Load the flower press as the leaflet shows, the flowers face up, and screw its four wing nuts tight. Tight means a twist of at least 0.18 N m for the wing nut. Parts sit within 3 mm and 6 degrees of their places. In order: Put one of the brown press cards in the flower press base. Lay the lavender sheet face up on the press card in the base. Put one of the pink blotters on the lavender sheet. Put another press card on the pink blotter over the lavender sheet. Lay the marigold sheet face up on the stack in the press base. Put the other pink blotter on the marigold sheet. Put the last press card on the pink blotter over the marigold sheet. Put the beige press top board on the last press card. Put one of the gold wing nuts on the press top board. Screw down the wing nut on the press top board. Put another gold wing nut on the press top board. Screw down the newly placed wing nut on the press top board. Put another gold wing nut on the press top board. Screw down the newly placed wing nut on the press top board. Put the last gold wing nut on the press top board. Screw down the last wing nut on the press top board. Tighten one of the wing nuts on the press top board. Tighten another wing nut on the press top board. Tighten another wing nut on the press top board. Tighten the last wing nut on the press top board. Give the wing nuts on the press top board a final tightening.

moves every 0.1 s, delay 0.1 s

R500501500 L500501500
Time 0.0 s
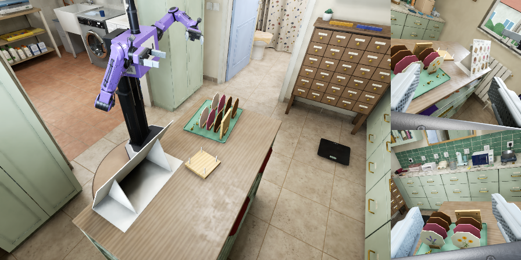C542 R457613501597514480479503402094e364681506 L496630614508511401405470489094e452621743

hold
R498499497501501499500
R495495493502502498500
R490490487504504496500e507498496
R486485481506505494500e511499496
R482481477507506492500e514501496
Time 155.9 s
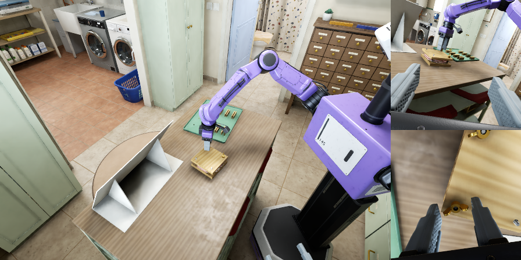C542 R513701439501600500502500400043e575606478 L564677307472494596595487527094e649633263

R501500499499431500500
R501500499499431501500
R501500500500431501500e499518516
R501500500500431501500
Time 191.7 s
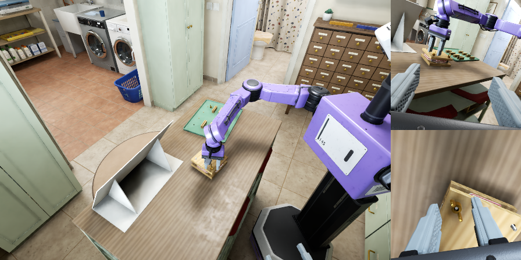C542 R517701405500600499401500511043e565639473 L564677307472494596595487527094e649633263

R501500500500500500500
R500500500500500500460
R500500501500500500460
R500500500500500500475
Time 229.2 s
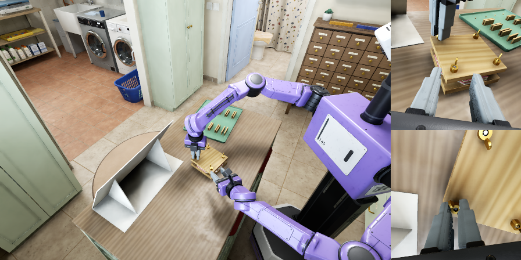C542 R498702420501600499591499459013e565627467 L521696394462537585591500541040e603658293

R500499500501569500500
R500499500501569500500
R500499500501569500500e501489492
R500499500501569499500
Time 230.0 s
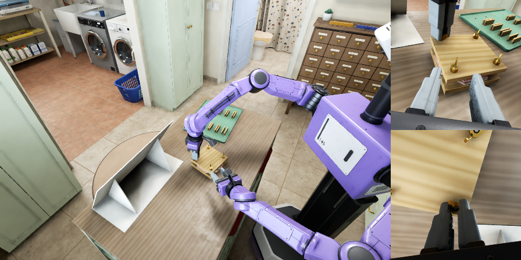C542 R498702420501600499460500408013e566620462 L521696394462537585591500541040e603658293

R500499500501569500500e503489489
R500499500501569500500
R500499500501569500500
R500499500501569500500
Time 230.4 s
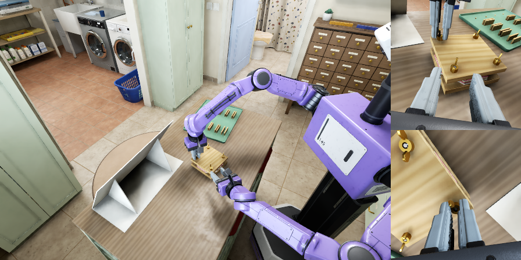C542 R498702420501600499402501479013e567616457 L521696394462537585591500541040e603658293

R500499500501564500531e502492486
R500499500501544500500
hold
hold
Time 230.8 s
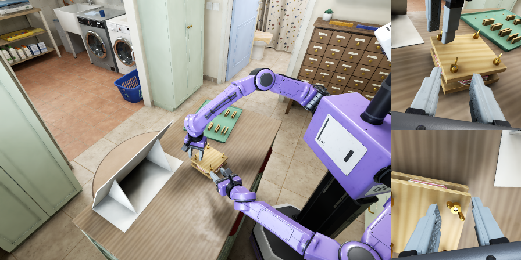C542 R498702420501600499407501536044e568614453 L521696394462537585591500541040e603658293

R501500500500495500500
R501500500500474500500
R501500500500452500500
R500501500499436500500
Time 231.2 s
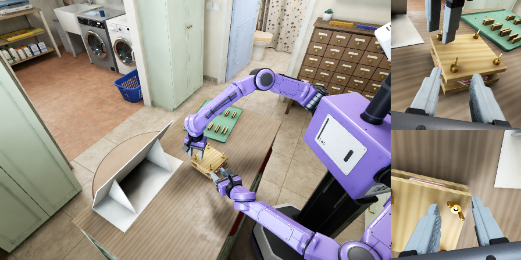C542 R498702420501600500403501522044e568613453 L521696394462537585591500541040e603658293

R500500500499432500500e496511515
R500500500499431500500
R500500500500431500500
R500500500500431501500e497512513
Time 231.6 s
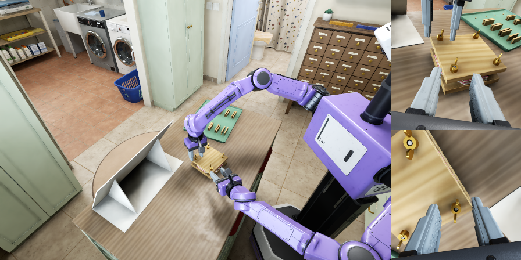C542 R498702420501600499417501444044e567617458 L521696394462537585591500541040e603658293

R500500500499431500500
R500500500499431500500
R500500501499431500500
R500500500499431501500e497513510
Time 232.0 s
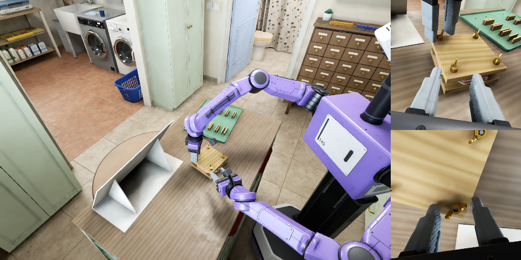C542 R498702420501600499496499400044e566621463 L521696394462537585591500541040e603658293

R501500500499431501500
R501500500500431501500
R500500500500431501500e499511507
R500500500500431500500
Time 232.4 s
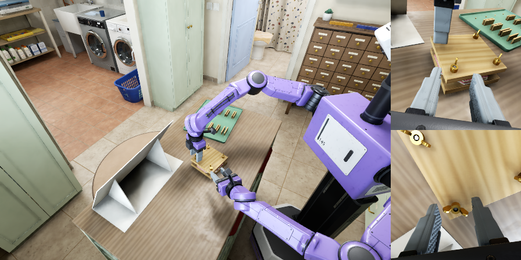C542 R498702420501600499572499431044e565625466 L521696394462537585591500541040e603658293

R500500500500431500500
R500500500500431500500e500512506
R500500500499431501500
R500500500499431500500
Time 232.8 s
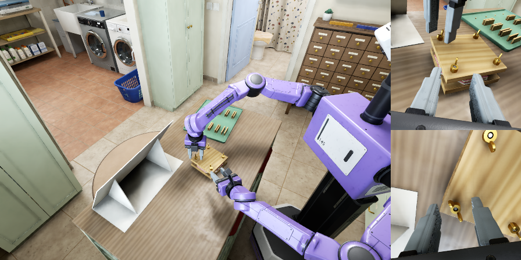C542 R498702420501600500600499497044e565628468 L521696394462537585591500541040e603658293

R500500500499431500500e500514505
R500500500500431500500
R500501500499432501500
R500500500499432501500
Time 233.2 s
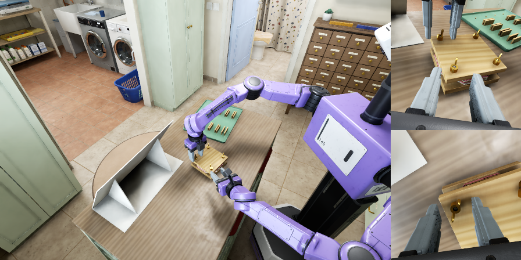C542 R498702420502600500569499572044e564633469 L521696394462537585591500541040e603658293

R501500500499431501500e500512505
R500499500499431501500
R500500500499431500500
R500501500500431500500
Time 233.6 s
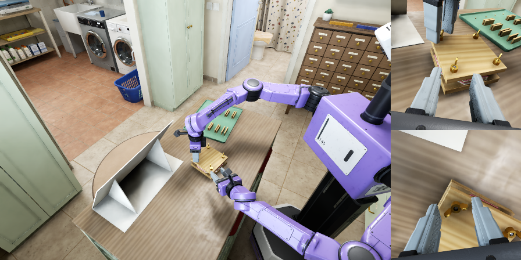C542 R498702420501600499483501599044e564638471 L521696394462537585591500541040e603658293

R500500500500431501500e500510502
R501500499499431501500
R500500500499436500500
R500499500499456500500
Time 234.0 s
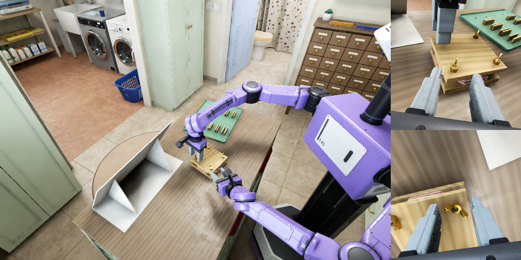C542 R498702420501600499422501562044e565640471 L521697394462537585591500541040e603658293

hold
hold
hold
R500500500500500500460
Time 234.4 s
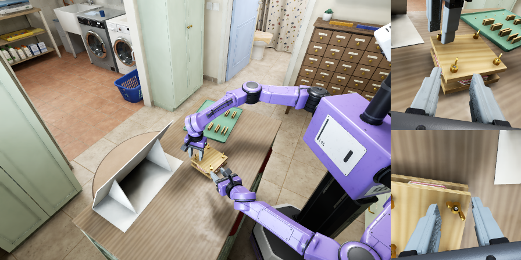C542 R498702420501600499407501538044e565641471 L521696394462537585591500541040e603658293

R500500500500500500460
R500500500500500500460
R500500499500500500488
hold
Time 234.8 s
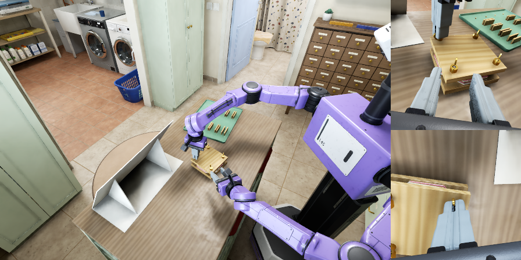C542 R498702420501600499407501538003e565641471 L521696394462537585591500541040e603658293

R501501499500515500500e500502500
R501501500501537500500
R501501500501558499500
R500501500501567499500e500492498
R500501500501569499500
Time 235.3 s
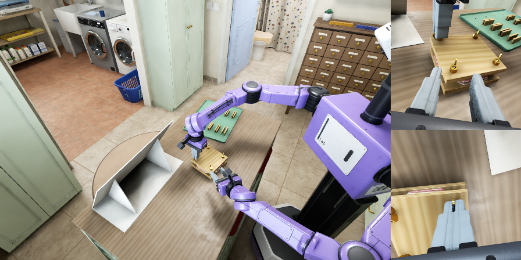C542 R498702420500600499426501567003e565640471 L521696394462537585591500541040e603658293

R500501500501569499500
R500501500501569499500e500489497
R500501500501569499500
R500501500501569499500e500493497
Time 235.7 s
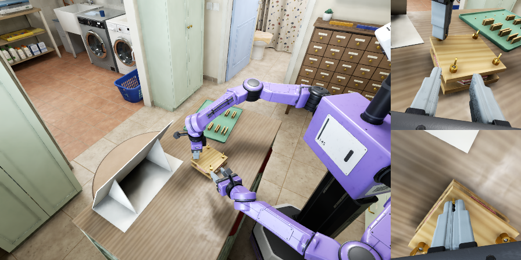C542 R498702420500600499500501600003e565636471 L521696394462537585591500541040e603658293

R500500501500569499500
R500500501500569499500
R500500501500569499500
R500500501500569499500e500491496
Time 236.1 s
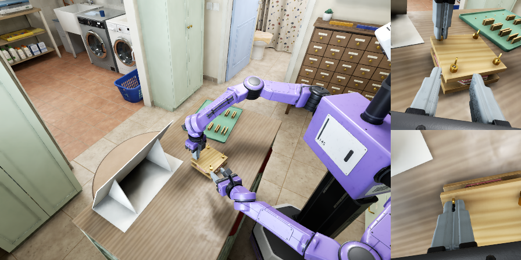C542 R498702420500600499574500567003e565633470 L521696394462537585591500541040e603658293

R500500500500569499500
R500500500501569499500
R501500500501569499500
R501500500501569499500e501489494
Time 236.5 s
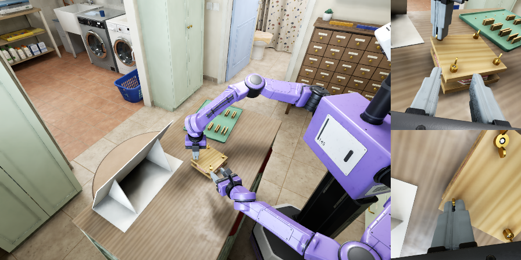C542 R498702420501600499598499480003e565628467 L521696394462537585591500541040e603658293

R501500500501569499500
R501500500501569499500
R501500500501569499500e501490492
R501500500501569499500
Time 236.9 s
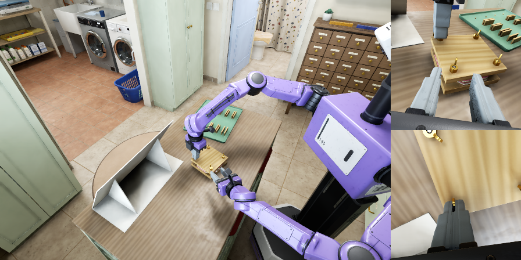C542 R498702420500600499550499414003e565624465 L521696394462537585591500541040e603658293

R501500500501570499500
R501500500500569499500
R501500499500569499500e501490489
R501500499500569499500
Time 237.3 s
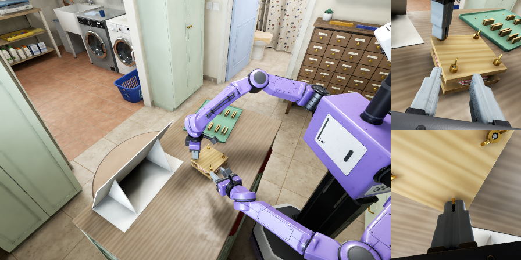C542 R498702420500600500469500405003e566620462 L521696394462537585591500541040e603658293

R501500499500569499500
R500500500500569499500e502490487
R500500500500569499500
R500500499500569500500e502491487
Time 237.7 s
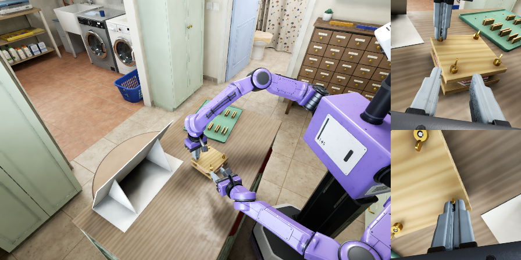C542 R498702420501600499414501449003e566617458 L521696394462537585591500541040e603658293

R499500499501569500540
R499500500501555500500
R499500500501532500500
hold
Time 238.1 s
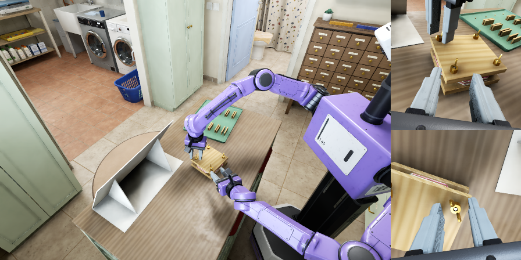C542 R498702420501600499404501528043e567614453 L521696394462537585591500541040e603658293

hold
R501500501500485500500
R500500501499463500500e498506512
R500500500499443500500
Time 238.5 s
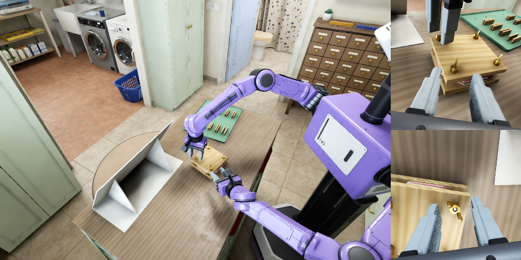C542 R498702420501600500406501534043e568613453 L521696394462537585591500541040e603658293

R500500500499433500500
R500500500500431500500e498510514
R501500500500431501500
R500499500499431501500
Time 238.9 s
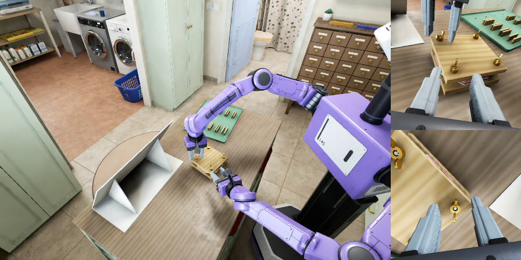C542 R498702420501600500412501453043e566617459 L521696394462537585591500541040e603658293

R500500500499431500500e498512513
R500500500499431500500
R500501500500431500500
R500500500500431501500e498512510
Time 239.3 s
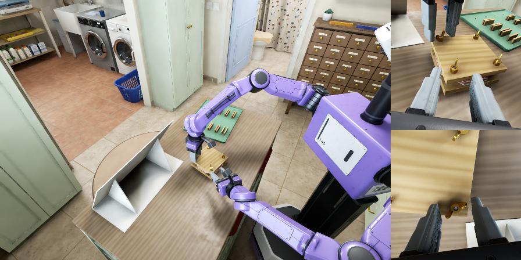C542 R498702420501600499476499403043e566621463 L521696394462537585591500541040e603658293

R501500500500431500500
R500499500499431500500
R500500500499431500500e499513508
R500500500499431500500
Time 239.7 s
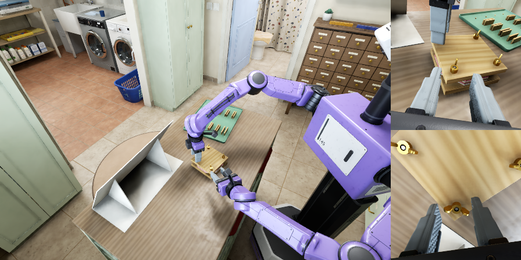C542 R498702420501600499556499417043e565625466 L521696394462537585591500541040e603658293

R500501500499431501500
R500500500500431501500e499513507
R500500500500431501500
R501500500500431500500
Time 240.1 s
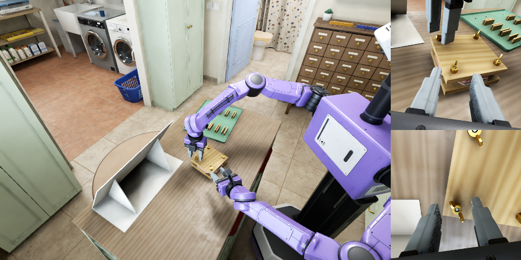C542 R498702420501600499597499476043e565629468 L521696394462537585591500541040e603658293

R500500500499432500500
R500500500499432500500e500511504
R500500500499431501500
R501500500499431501500
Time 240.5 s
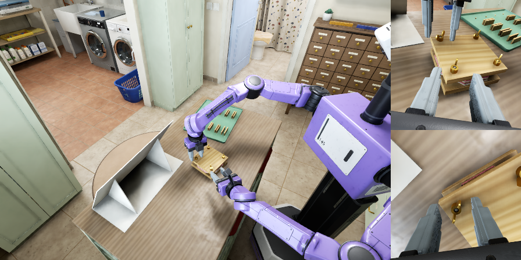C542 R498702420501600499583499555043e564632469 L521696394462537585591500541040e603658293

R500500500499431501500e500512504
R500500500500431501500
R500500500500431500500
R500500500500431500500e501510502
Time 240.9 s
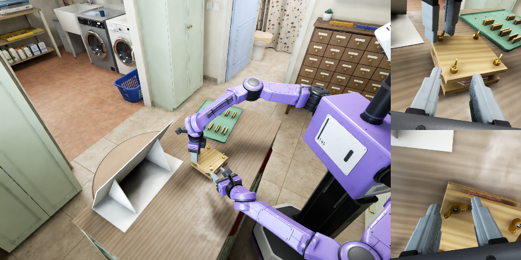C542 R498702420501600499504500600043e564637470 L521696394462537585591500541040e603658293

R500500500499431500500
R500500500499431500500
R500500500499431501500e501511502
R500500500499446501500
